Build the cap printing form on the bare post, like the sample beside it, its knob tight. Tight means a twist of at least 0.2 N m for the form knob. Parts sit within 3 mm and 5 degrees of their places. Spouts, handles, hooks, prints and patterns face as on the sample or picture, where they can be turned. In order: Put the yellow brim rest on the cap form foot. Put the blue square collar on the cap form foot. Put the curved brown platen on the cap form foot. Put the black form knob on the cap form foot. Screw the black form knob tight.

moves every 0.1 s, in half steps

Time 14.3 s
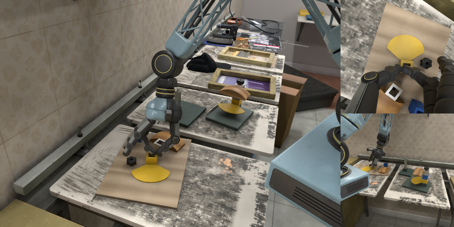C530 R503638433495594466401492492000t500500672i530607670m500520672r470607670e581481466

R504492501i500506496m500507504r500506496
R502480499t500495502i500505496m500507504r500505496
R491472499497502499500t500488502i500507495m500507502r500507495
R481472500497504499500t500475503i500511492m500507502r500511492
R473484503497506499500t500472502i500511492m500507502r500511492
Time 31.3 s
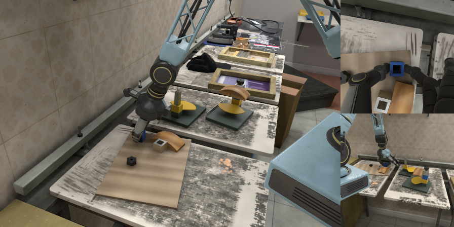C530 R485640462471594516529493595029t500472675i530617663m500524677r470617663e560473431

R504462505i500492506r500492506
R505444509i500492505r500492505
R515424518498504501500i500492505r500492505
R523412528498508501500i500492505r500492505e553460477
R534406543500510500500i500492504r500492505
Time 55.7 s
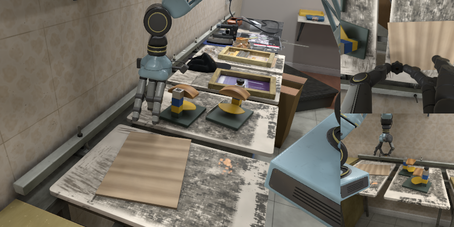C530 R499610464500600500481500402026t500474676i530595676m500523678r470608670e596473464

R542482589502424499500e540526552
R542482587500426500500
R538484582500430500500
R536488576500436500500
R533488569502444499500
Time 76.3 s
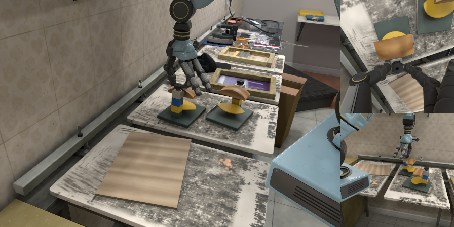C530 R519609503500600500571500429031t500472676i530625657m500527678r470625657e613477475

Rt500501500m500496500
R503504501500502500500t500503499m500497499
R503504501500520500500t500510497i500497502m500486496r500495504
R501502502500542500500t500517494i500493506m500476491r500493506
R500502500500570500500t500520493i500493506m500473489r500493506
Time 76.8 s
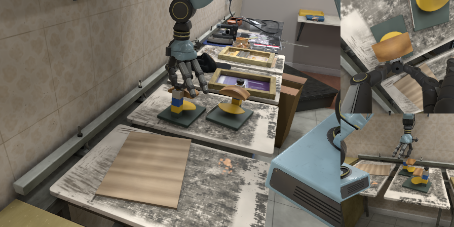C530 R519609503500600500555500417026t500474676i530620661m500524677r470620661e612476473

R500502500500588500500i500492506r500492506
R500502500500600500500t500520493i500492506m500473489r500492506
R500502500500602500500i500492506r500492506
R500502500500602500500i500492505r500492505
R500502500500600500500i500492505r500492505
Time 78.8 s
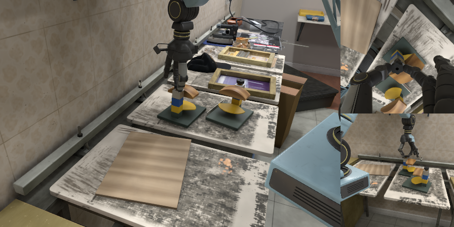C530 R519609504500600500488500599026t500474676i530599675m500524677r470595676e584465443

R501502504500602500500
R501502504500602500500
R501502502500600500500
R501502502500600500500
R501502502500602500500
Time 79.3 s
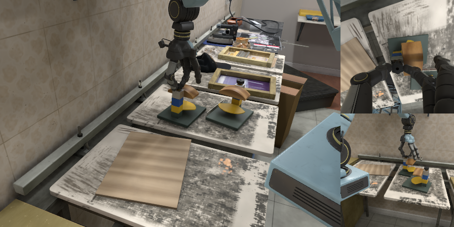C530 R519609504500600500571500571026t500475676i530599675m500524677r470595676e577466436

R501502504500602500500
R501502504500600500500
R503502501497600499500
R503502501497602499500
R503504501500602500500
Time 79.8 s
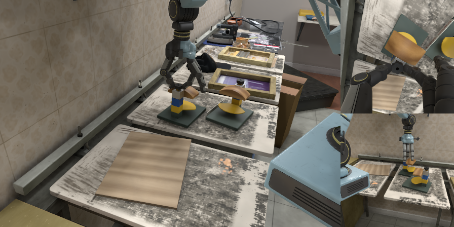C530 R519609504500600500599500487026t500475676i530599675m500524677r470595676e569467430

R503502501500600500500
R503502501500600500500
R503504501499594498500t500512496i500499500m500483494
R503504501499578498500t500502499i500499500m500497499
R501504502500554500500t500499500i500501500m500501500e457516456
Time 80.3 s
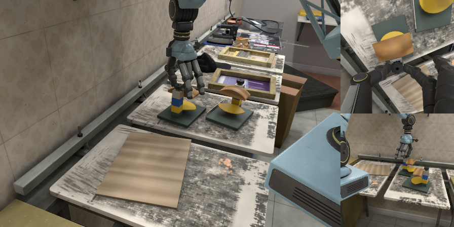C530 R519609504500600500560500420028t500473676i530598675m500525678r470595676e561470423

R503504501500526500500i500501500
R503504501500508500500m500501500
Rt500499500
Rt500497500m500504500
Rt500492499i500511493m500506500r500513493
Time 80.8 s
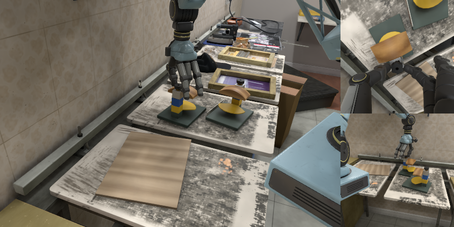C530 R519609503500600500555500416032t500471676i530599675m500527678r470595676e559471421

R501502502t500492499i500514491m500505500r500517491
Rt500496500i500515490r500520487
R501502502500496500500i500515489r500514490
R501504502500478500500i500512491r500512491
R501504504500456500500r500508493
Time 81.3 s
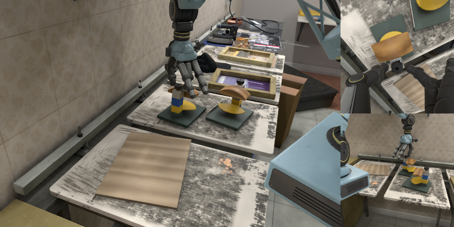C530 R519609503500600501563500422043t500465676i530623659m500532678r470621660e559471421

R501502504500430500500i500503497r500505496
R503502503500412500500i500501499
R503502501498402501500i500502498r500501499
R501502502498400501500i500504496
R499502503501400502500r500501499
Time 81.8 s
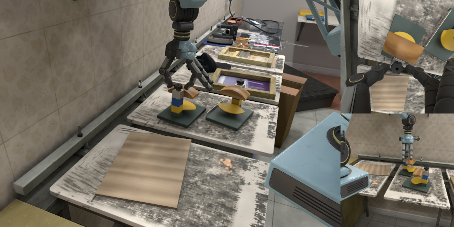C530 R519609504500600500600500492043t500465676i530622659m500532678r470622660e566468428

R499502503501400502500r500504496
R501502502500400500500
R501502502500402500500r500503497
R501502502500402500500i500504496r500504497
R503502501500402500500
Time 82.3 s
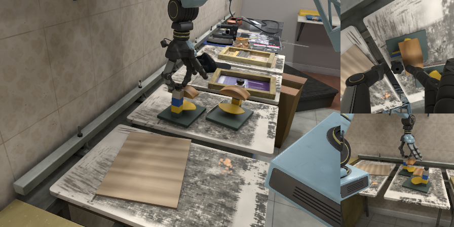C530 R519609504500600500575500566043t500465676i530622659m500532678r470623659e574466434

R501502502500400500500r500502498
R501502502498400501500
R501502502498400501500
R503502501499402503500
R501502502501402502500
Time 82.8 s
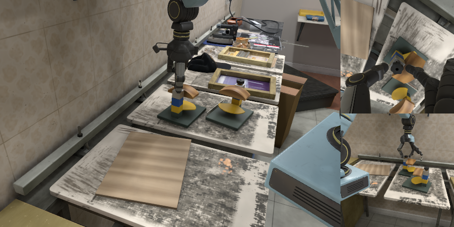C530 R519609504500600500487500599043t500465676i530622659m500532678r470625656e581465441

R501502502500402500500
R501504502500400500500
R501504502500400500500
R503502501500400500500
R501502502500402500500
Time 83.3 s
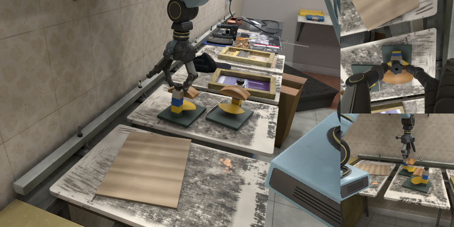C530 R519609504500600500414500551043t500465676i530622659m500532678r470625656e587465447

R501502502498402501500
R501502502498402501500
R503502501500400500500
R503502501500400500500
R503502501500402500500
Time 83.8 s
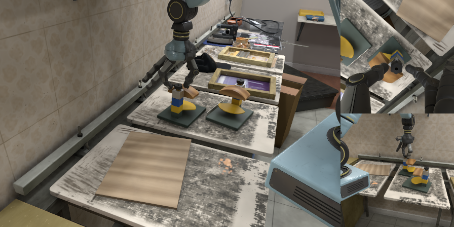C530 R519609503500600500406500465043t500465676i530622659m500532678r470625657e594466453

R501502502500402500500
R501504502500400500500
R503502501500400500500
R503502503500402500500
R503502503500402500500
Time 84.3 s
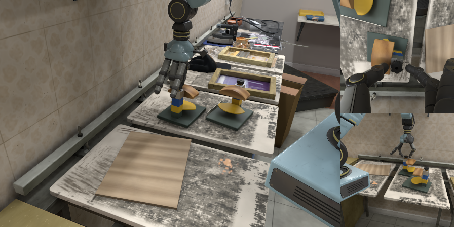C530 R519609503500600501468501405043t500465676i530622659m500532678r470625657e601469460

R501504502498402501500
R501504502498400501500
R503502501500400500500
R503502501500410500500t500503500i500503497m500497500
R501502502500428500500t500505500m500496500
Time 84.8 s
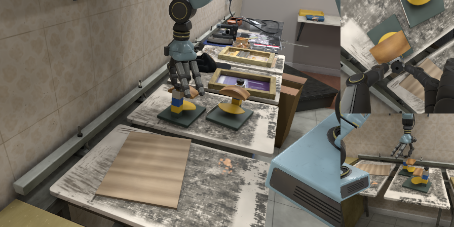C530 R519609503500600500550500413040t500467676i530622660m500530678r470625657e608473469

R501504502500450500500t500505500m500496500
R501502502500476500500t500505500i500503497m500496500
Rt500505500m500496500
Rt500505500m500496500
Rt500501500m500496500
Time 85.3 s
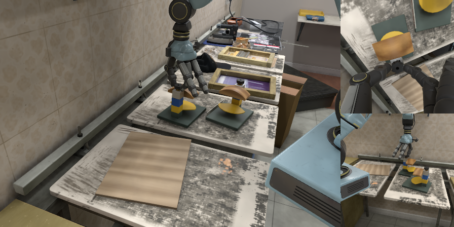C530 R519609503500600500563500423030t500473676i530621661m500526678r470625657e610474471

R503502501500510500500t500506498i500503498m500490497r500497502
R503504501500530500500t500513496i500499501m500480493r500493506
R501504502500556500500t500519493i500495504m500472488r500493506
R501502502498580501500i500492506r500492506
R501502502498594501500t500519493i500492506m500472489r500492506
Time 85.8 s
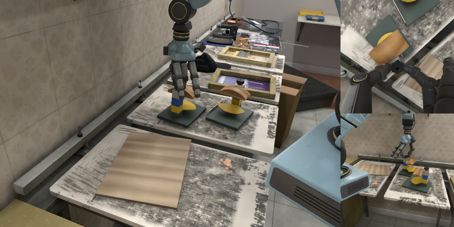C530 R519610503500600500524500403026t500474675i530615665m500523677r470616664e607472468

R501502502500600500500i500492506r500492506
R500502500500600500500i500492505r500492505
R500502500500600500500i500492505r500492505
R500502500500600500500m500473489r500492505
R501502502500600500500i500494503r500492505
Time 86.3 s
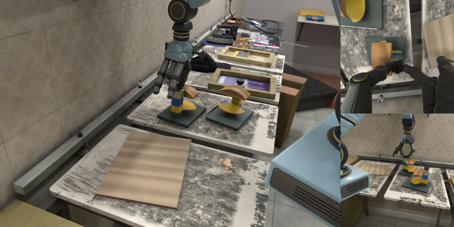C530 R519610504500600500439500421026t500474675i530605672m500523677r470604672e599468459

R500502500500600500500r500492504
R500502500500600500500i500495503
R500502500500600500500i500495502
R500502500498600501500r500497501
R498502501498600501500
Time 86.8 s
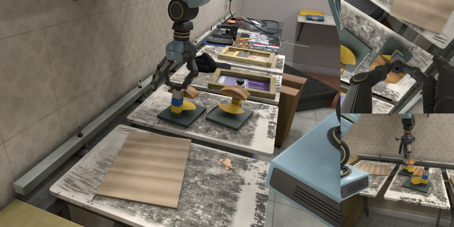C530 R519610504500600500400500499026t500474675i530597675m500523677r470596676e592466452

R498502501500600500500i500497501
R498502501500600500500
R498502501500602500500
R498502501498602501500
R498502501500600500500
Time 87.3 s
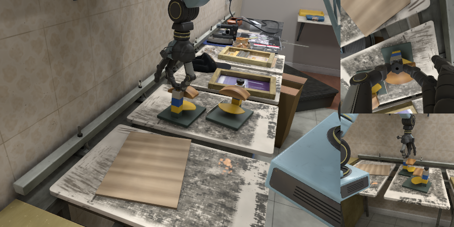C530 R519610504500600500438500578026t500474675i530594676m500523677r470595676e585465445

R499502503500600500500
R499502503500600500500e467502467
R499502503500600500500
R501502502500600500500
R501502502500600500500
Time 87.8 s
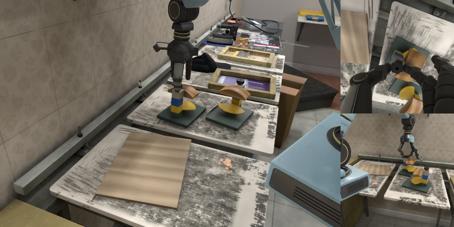C530 R519610504500600500522500598026t500474675i530594676m500523677r470595676e579465439

R501502502498600501500
R501502502498600501500
R501502502500600500500
R501502502499600498500
R501502504499600498500
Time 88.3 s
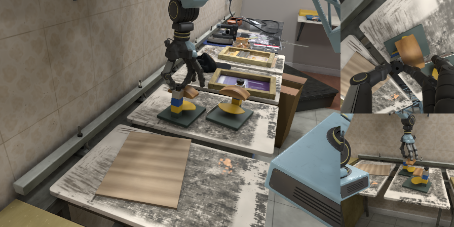C530 R519609503500600500590500543026t500474675i530594676m500523677r470595676e572466432

R501504504500600500500
R501502504500600500500
R501502504500600500500
R501504504500600500500
R503502501500602500500
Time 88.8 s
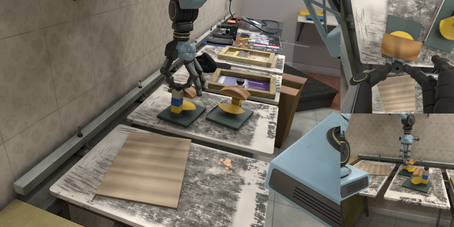C530 R519609503500600501590500456026t500474675i530594676m500523677r470595676e564469425

R503504503498600501500t500516494m500476491
R503504503497586499500t500507498m500490497
R503504503499566498500t500499500m500500501e450524448
R503504503500538500500m500501500e455520450
R503504501500516500500
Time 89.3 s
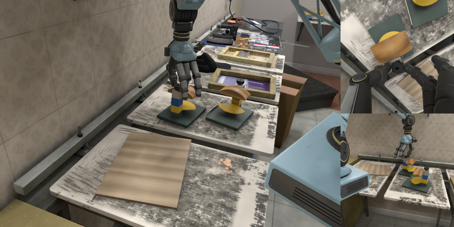C530 R519609503500600500550500414030t500472676i530594676m500525678r470595676e555473418

Rt500499500m500500499
Rt500498500m500502500
Rt500494500i500507497m500506500r500507497
Rt500493500i500516491m500507500r500518490
Rt500496500i500517491m500505500r500520488
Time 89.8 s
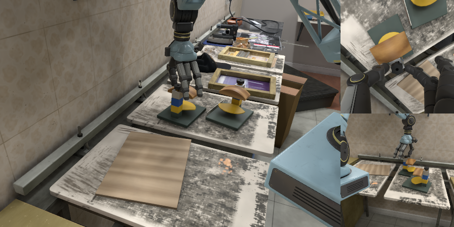C530 R519610504500600500550500413041t500466676i530605671m500531678r470606670e555474418

Ri500516490m500502500r500518488
R500502500500486500500i500514490r500513491
R501502502500466500500i500511491r500509493
R501502504500442500500i500508494
R504502505500420500500
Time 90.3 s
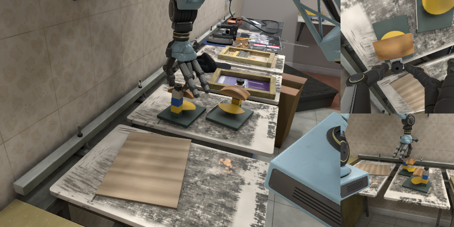C530 R519609503500600500568500427043t500466676i530623659m500532678r470623658e557472420

R501502504501404502500i500502498r500501499
R501500504501400502500r500501499
R501500502500400500500
R501502502500402500500
R500502500500402500500
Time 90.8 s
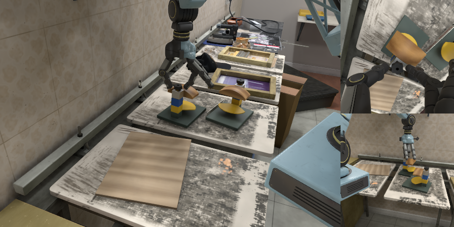C530 R519609504500600500599500514043t500466676i530624657m500532678r470625657e565468427

R501502502500402500500
R501502502500402500500
R501502504499402503500
R503500501499400503500
R503502503500400500500
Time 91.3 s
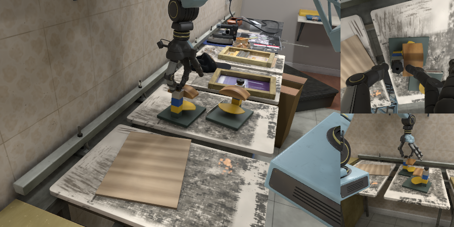C530 R519609504500600500551500586043t500466676i530624657m500532678r470625657e573466434

R501502502500402500500
R501502502500402500500
R501500502500402500500
R501500502500402500500
R501502502498412501500t500504500m500497500
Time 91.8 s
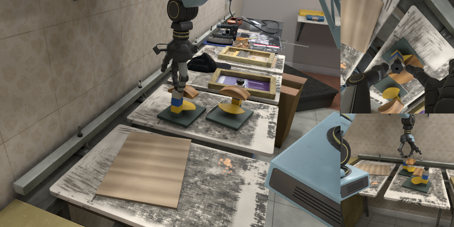C530 R518609504500600500474500597043t500466676i530624657m500532678r470625657e580465440

R503502501498430501500t500505500m500496500
R503502501500454500500t500505500m500496500
Rt500505500m500496500
R500502500500496500500t500505500m500496500
Rt500505500m500496500
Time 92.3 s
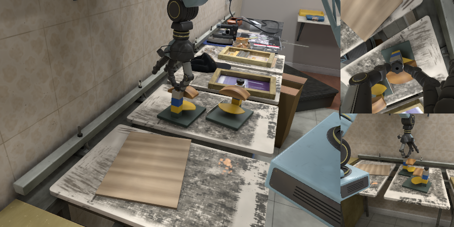C530 R519609503501600500442500581030t500472676i530624657m500526678r470625657e583465442

Rt500499500m500496500
R501504504t500504499i500499501m500495499r500499501
R501504504498502501500t500512496i500496504m500483494r500495504
R501510502498516501500t500522492i500493506m500471488r500493506
R501514502500536500500t500527488i500492506m500463482r500492506
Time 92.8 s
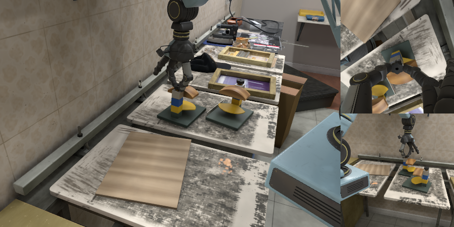C530 R519609504500600500448500586026t500474675i530620661m500523677r470619661e582465443

R501512502500560500500i500492506r500492506
R501510502500578500500t500526489i500492506m500463483r500492506
R501510504500572500500i500492505r500492505
R501510504500552500500i500492505r500492505
R501510504500528500500i500492505r500492505
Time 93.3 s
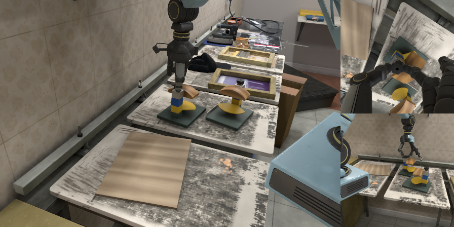C530 R519610504500600500499500600025t500475675i530607669m500523677r470607670e578466439

Ri500492505r500492505
Ri500492505r500492505
Ri500492504r500494503
R501508504500504500500
R501510504498530501500
